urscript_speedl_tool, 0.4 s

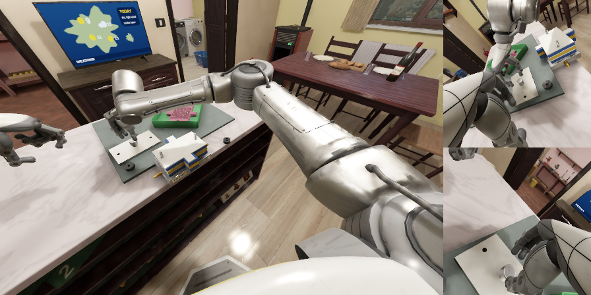R -367 389 439, 0 100 0, -92 0 40, 39, tips 14 23 134, 25 79 136, 7 78 135, -11 44 71. L -479 305 270, 0 100 0, -53 0 -85, 27, tips 15 -20 122, 16 -81 124, 7 -47 80, -11 -43 71. Base. Head -19 46. Camera 465, 0 72 70, 100 0 0

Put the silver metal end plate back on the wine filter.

speedl(in_tool([-0.003, -0.003, 0.001, 0.00, 0.00, 0.00]), a=5) # right
rq_move(157) # right
set_thumb([0.000, 0.000, 0.000]) # right
set_index([0.000, 0.000, 0.000]) # right
set_middle([0.000, 0.000, 0.000]) # right
set_ring([0.000, 0.000, 0.000]) # right
speedl(in_tool([0.003, -0.004, 0.001, 0.00, 0.00, 0.00]), a=5) # left
rq_move(187) # left
set_thumb([0.000, 0.000, 0.000]) # left
set_index([0.000, 0.000, 0.000]) # left
set_middle([0.000, 0.000, 0.000]) # left
set_ring([0.000, 0.000, 0.000]) # left
set_base([0.000, 0.000, 0.000])
set_head([0.00, 0.00])
